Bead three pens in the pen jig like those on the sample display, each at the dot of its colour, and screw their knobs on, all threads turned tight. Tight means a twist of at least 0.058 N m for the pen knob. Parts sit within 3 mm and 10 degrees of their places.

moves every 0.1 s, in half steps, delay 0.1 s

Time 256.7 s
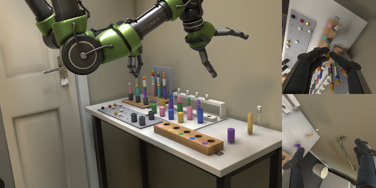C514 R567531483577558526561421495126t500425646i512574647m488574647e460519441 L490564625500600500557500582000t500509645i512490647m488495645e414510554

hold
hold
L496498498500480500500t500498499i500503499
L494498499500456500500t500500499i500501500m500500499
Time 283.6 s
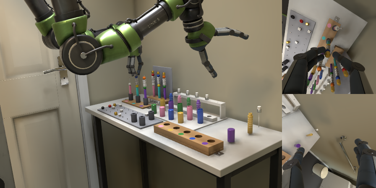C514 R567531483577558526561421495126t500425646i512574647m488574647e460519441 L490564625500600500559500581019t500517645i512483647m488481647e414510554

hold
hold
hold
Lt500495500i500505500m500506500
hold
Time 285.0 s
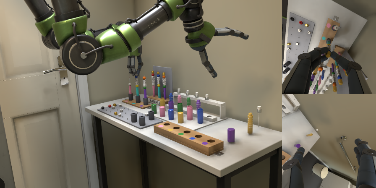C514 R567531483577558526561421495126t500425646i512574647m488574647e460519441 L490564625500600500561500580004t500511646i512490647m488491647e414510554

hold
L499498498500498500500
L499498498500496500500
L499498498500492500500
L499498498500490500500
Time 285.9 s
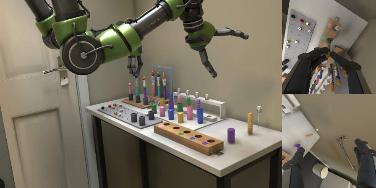C514 R567531483577558526561421495126t500425646i512574647m488574647e460519441 L490564625500600500555500583004t500511646i512490647m488491647e414510554

hold
Lt500497499i500502499m500503499
Lt500499500i500501500m500501500
Lt500501500i500499500m500499500
Lt500502500i500498500m500498500
Lt500504500i500496500m500496500
Lt500505500i500495500m500495500
Lm500495500
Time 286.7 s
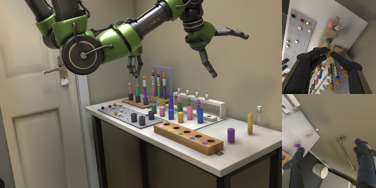C514 R567531483577558526561421495126t500425646i512574647m488574647e460519441 L490564625500600500555500584011t500515646i512487647m488487647e414510554

hold
hold
hold
Lm500500499
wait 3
L497494499
L497480499
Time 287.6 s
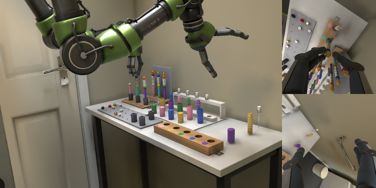C514 R567531483577558526561421495126t500425646i512574647m488574647e460519441 L490564625500600500555500584016t500517646i512484647m488484646e414510554

L498462494
L502442474500494500500
L506436448500486500500
L512452416500474500500
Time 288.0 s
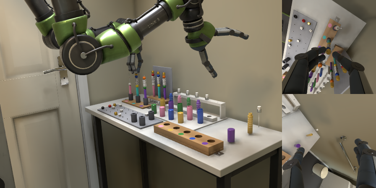C514 R567531483577558526561421495126t500425646i512574647m488574647e460519441 L490558623500600500554500584016t500517646i512484647m488484646e414510552

L515478392500464500500
L517514381500454500500
L517542381500450500500
L516562386500446500500
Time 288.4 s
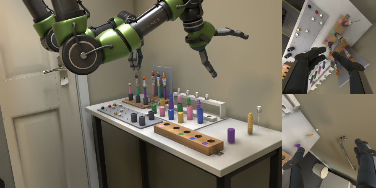C514 R567531483577558526561421495126t500425646i512574647m488574647e460519441 L493555607500600500536500593016t500517646i512484647m488484646e413513544

L515574392498444501500
L516578396500442500500
L514582397500442500500
L515582399500444500500
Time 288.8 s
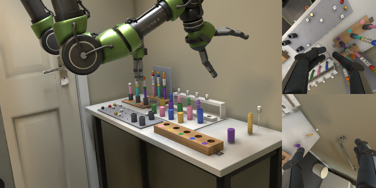C514 R567531483577558526561421495126t500425646i512574647m488574647e460519441 L495567589500600500505500600016t500517646i512484647m488484646e415513538

L515582399499446498500
L515580402499452498500
L512574409500458500500
L509560427500468500500
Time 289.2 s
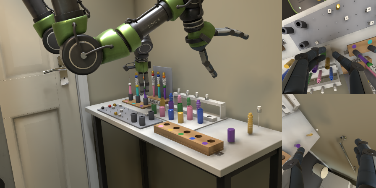C514 R567531483577558526561421495126t500425646i512574647m488574647e460519441 L498579574500600500478500598016t500517646i512484647m488484646e418512536

L506542448500478500500
L504526469
L501512483497494499500
hold
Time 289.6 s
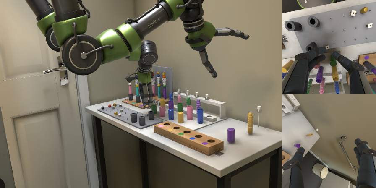C514 R567531483577558526561421495126t500425646i512574647m488574647e460519441 L500588564500600501464499593016t500517646i512484647m488484646e423510533

hold
L497500499500500500500
hold
hold
hold
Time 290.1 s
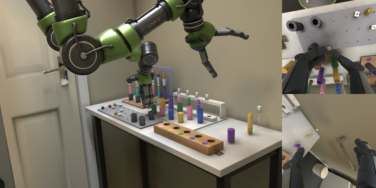C514 R567531483577558526561421495126t500425646i512574647m488574647e460519441 L500588563500600500463500593016t500517646i512484647m488484646e424510533

L497498499
L497500499
L495512503500502500500
L494528506500504500500
L496544508
L497550507500504500500
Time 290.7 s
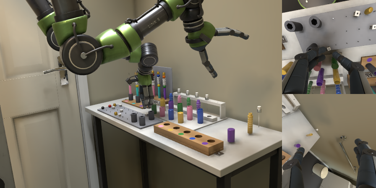C514 R567531483577558526561421495126t500425646i512574647m488574647e460519441 L499591564500600500464500593016t500517646i512484647m488484646e424510534

L498544504
L498534501
L497522499
L497512499
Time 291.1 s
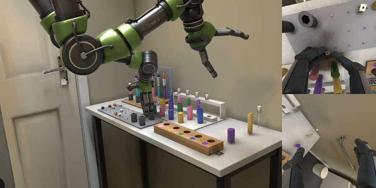C514 R567531483577558526561421495126t500425646i512574647m488574647e460519441 L499598565499600500465500594016t500517646i512484647m488484646e427508534

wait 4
Lt500500499
L498500501
hold
hold
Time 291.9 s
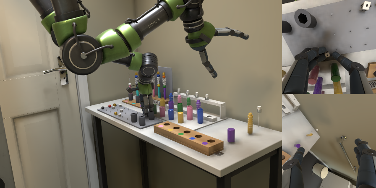C514 R567531483577558526561421495126t500425646i512574647m488574647e460519441 L499599565500600500466500594016t500517645i512484647m488484646e428508534

hold
Lt500496501i500506500m500504501
Lm500504501
Lm500505500
Lt500495500i500506500m500507500
Lt500494499i500506499m500507499
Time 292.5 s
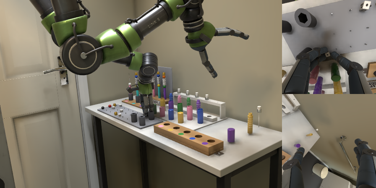C514 R567531483577558526561421495126t500425646i512574647m488574647e460519441 L499599564500600500466500594008t500513646i512489647m488487647e428508534

Lt500496499i500506499m500504499
Li500502499m500504498
Lt500496498m500505498
hold
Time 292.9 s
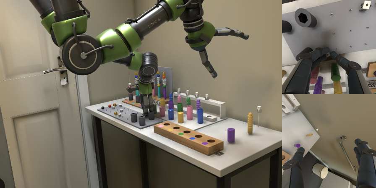C514 R567531483577558526561421495126t500425646i512574647m488574647e460519441 L499599564500600500466500594004t500511646i512493647m488488647e428508534

Lt500495498i500502499m500507498
Li500503499
L498498501
L498494501
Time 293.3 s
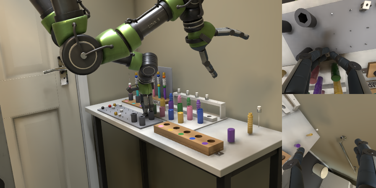C514 R567531483577558526561421495126t500425646i512574647m488574647e460519441 L499599565500600500466500594003t500511645i512493646m488488648e428508534

L498492501
L497492499t500497499i500501500
L497494499
hold
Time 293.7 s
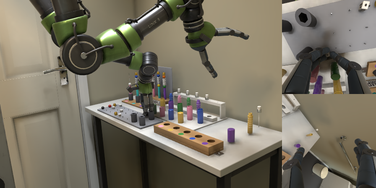C514 R567531483577558526561421495126t500425646i512574647m488574647e460519441 L499599565500600500465500594003t500511645i512493647m488488648e427508534

hold
hold
L497478502
L496454508
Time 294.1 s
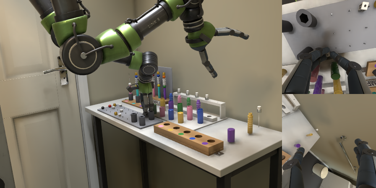C514 R567531483577558526561421495126t500425646i512574647m488574647e460519441 L499598565500600500466500594003t500511646i512493647m488489648e427508534

L492418520499502498500
L486394530
L485374539498504497500
L482366545t500496498m500507497
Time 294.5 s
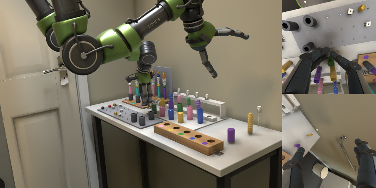C514 R567531483577558526561421495126t500425646i512574647m488574647e460519441 L499585568500600499466501594003t500511646i512493647m488489648e422511534

L481366555496504498500t500495498
L479372566497506499500
L473390587497506499500
L468412605497506499500
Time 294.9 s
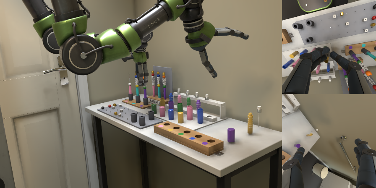C514 R567531483577558526561421495126t500425646i512574647m488574647e460519441 L495562579502600497469503595003t500511645i512493647m488489647e417512537

L463442622496504498500
L461468633496504498500
L458486640496504498500
L457494643496506498500
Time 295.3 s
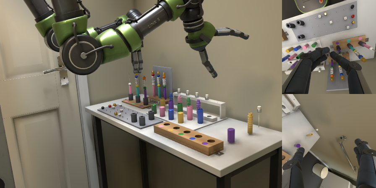C514 R567531483577558526561421495126t500425646i512574647m488574647e460519441 L490555599503600495472506596003t500511645i512493647m488489647e418511545

L458498640
L458498640499504498500
L460502636499504498500
L460506629
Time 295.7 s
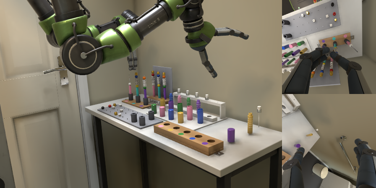C514 R567531483577558526561421495126t500425646i512574647m488574647e460519441 L483555622503600492474508596003t500511645i512493647m488489647e419507556

L469512602501504497500
L476514573
L486512540
L493506522
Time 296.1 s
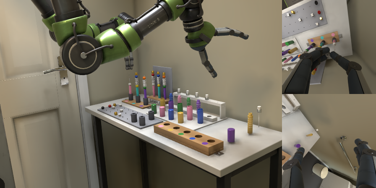C514 R567531483577558526561421495126t500425646i512574647m488574647e460519441 L479557637504600492476509597003t500511645i512493647m488489647e420504563

L496502508500500500500
L498500501
hold
hold
hold
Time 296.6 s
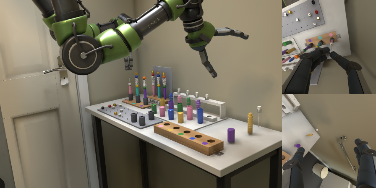C514 R567531483577558526561421495126t500425646i512574647m488574647e460519441 L479558638504600492476509597003t500511645i512493647m488489647e420504564

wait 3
L497506502
L497516507501500502500
L497522509499502503500
L498526508
L498532504
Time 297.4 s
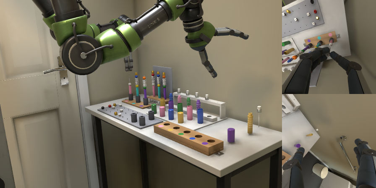C514 R567531483577558526561421495126t500425646i512574647m488574647e460519441 L479560639503600492476509597003t500511645i512493647m488489647e421503565

L497542499501500502500
L496552498
L497558499
L499554498
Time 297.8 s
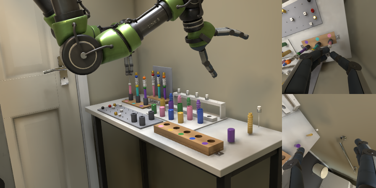C514 R567531483577558526561421495126t500425646i512574647m488574647e460519441 L479567640502600492477508597003t500511645i512493647m488489647e421502566

L499544498
L499528498
L499516498
hold
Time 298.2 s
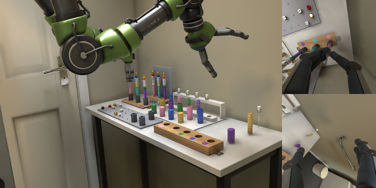C514 R567531483577558526561421495126t500425646i512574647m488574647e460519441 L479575640502600492477508597003t500511645i512493647m488489647e422501566

hold
hold
Lt500497499m500506498
Lt500499500i500501500m500502500
Lt500501500i500499500m500499500
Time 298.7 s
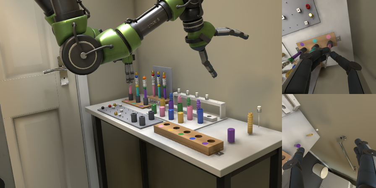C514 R567531483577558526561421495126t500425646i512574647m488574647e460519441 L479575640502600492477508597003t500511645i512493647m488489647e422501566

Lt500502500i500497500m500498500
L497496499t500503500i500496500m500497500
Lt500504500i500495500m500496500
Lt500504500i500493500m500496499
